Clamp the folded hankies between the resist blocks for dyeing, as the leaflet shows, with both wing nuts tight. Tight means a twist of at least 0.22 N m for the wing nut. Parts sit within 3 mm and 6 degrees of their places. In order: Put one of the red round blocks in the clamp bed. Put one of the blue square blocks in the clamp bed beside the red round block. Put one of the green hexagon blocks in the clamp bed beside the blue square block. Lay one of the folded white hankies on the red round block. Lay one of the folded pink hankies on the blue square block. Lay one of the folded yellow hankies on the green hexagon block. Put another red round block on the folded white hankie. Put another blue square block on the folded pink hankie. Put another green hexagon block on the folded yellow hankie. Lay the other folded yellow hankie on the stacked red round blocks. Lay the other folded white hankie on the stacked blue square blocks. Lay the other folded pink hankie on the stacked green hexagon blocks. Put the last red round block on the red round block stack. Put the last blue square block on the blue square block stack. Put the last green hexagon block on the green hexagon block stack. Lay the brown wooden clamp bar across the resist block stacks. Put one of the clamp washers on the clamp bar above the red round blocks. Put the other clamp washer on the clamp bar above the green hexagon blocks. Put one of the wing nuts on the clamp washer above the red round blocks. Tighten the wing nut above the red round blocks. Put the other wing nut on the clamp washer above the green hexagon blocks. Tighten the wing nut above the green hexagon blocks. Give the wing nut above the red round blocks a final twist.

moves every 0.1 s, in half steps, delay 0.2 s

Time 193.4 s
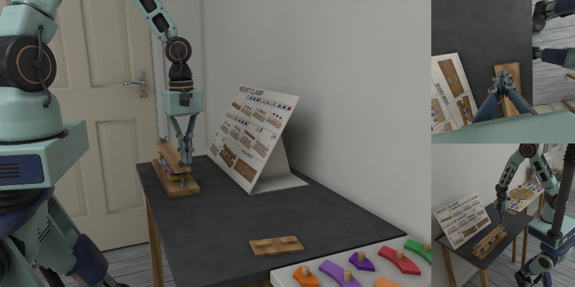C515 R477569466501600500410501457000e428426459

R463500527
R474502539
R490500547
R509500546
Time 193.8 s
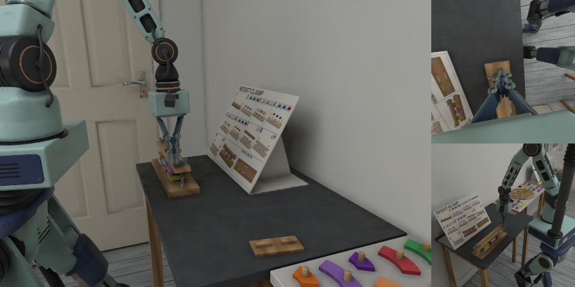C515 R468569468501600499410500457000e423424458

R527500537
R538502524
R548500507
R546500488
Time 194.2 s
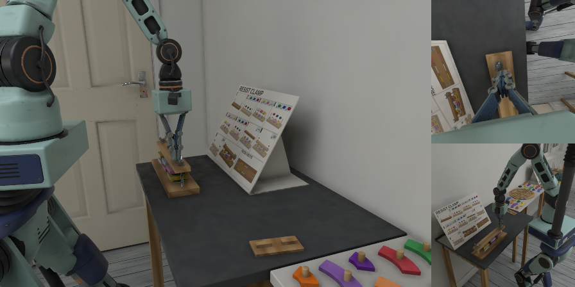C515 R471569477500600499410500456000e422427462

R536500471
R523500461
R505500454
R488500457
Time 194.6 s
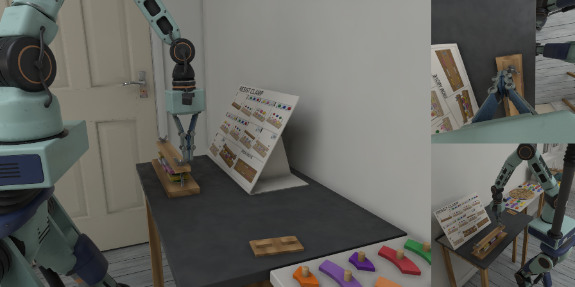C515 R479569474500600499410500456000e427429463

R469500465
R462502476
R470502487
hold
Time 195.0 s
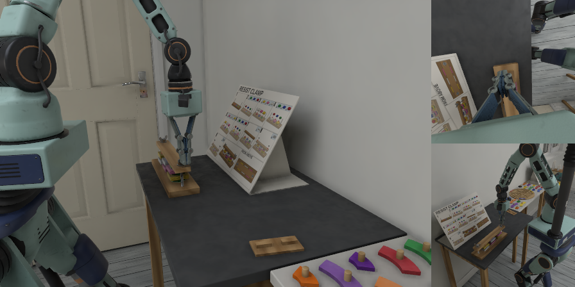C515 R476569466501600500410500456000e428426459

hold
hold
R500490500
R500482500500494500540
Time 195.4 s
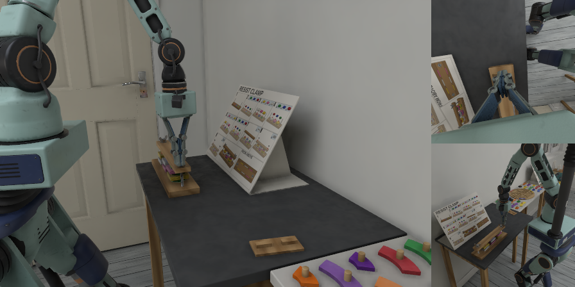C515 R474569465500600499410500456000e426425457

R500480500500464500540
R501484502500432500540
R501490504500412500540e502492479
R500492510500404500531
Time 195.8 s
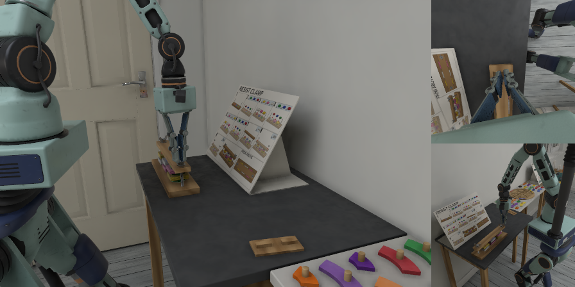C515 R474566465501600499420500440013e425424455

R500496513498402501500
R501498512498400501500
R501500512500400500500
R500500513500400500500
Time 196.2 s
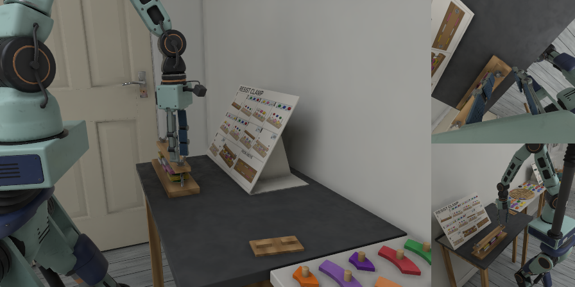C515 R474565467501600499479500402051e426422450

R498500511498402501500
R500500513498402501500
R501500512500408500500
R500500510500422500500
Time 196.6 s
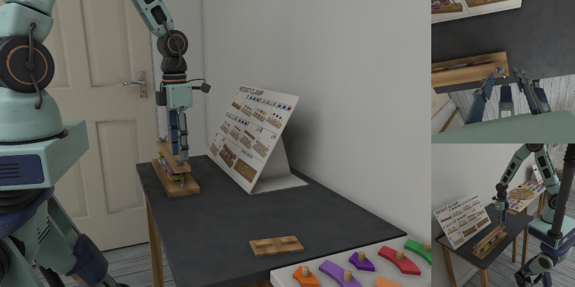C515 R473565470500600499551499414051e429422447

R499500506500454500500
hold
R500500500501498502500
hold
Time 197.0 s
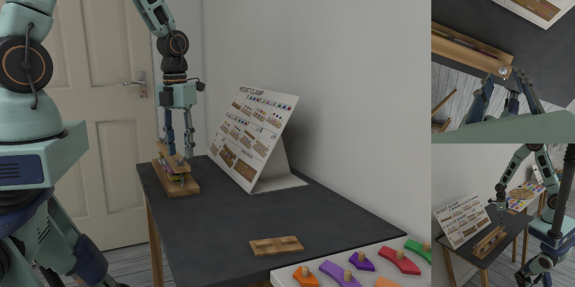C515 R473565471501600500584499446051e431422445

hold
R500512500
R500522500
R500524500
